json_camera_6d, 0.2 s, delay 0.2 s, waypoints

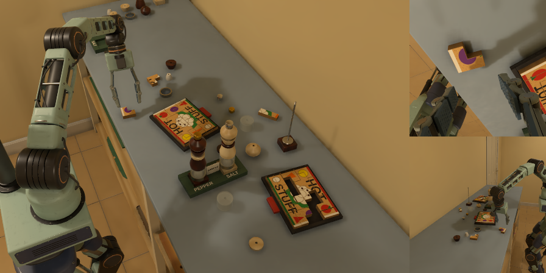R -292 -140 1607, 14 93 35, 95 -23 22, 67. Base. Camera 1135, 0 -70 -72
{"arm": {"position": [-0.292, -0.140, 1.607], "rotation": [-0.281, -0.298, 0.912, 0.949, -0.227, 0.219], "gripper": 0.067}, "base": [0.000, 0.000, 0.000]}

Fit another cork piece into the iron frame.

{"arm": {"position": [-0.299, -0.142, 1.607], "rotation": [-0.283, -0.301, 0.911, 0.949, -0.224, 0.221], "gripper": 0.067}, "base": [0.000, 0.000, 0.000]}
